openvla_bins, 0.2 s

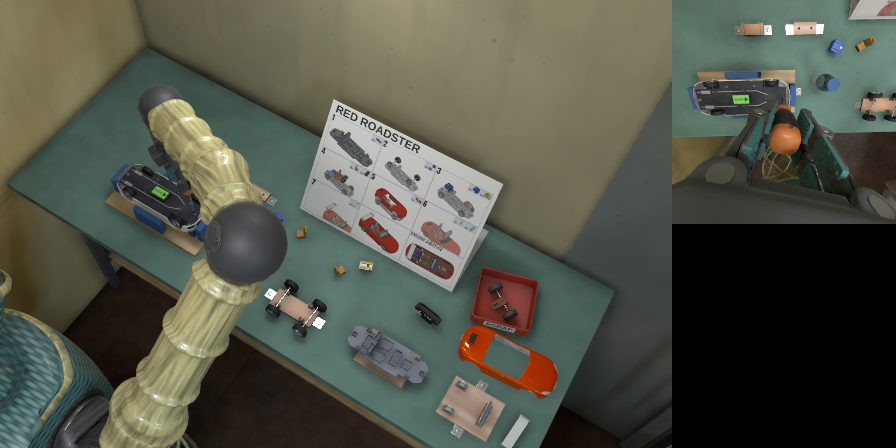R -328 -103 1621, 0 51 86, 64 66 -39, 28. Camera 2355, 1 -50 -87

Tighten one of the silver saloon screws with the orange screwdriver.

128 127 126 128 128 128 44
